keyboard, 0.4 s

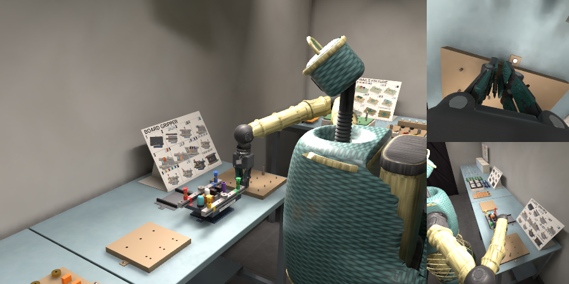R 132 763 1667, 0 100 0, -81 0 58, 12. Base. Camera 783, 0 32 95, 100 0 0

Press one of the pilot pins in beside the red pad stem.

> r4 x12
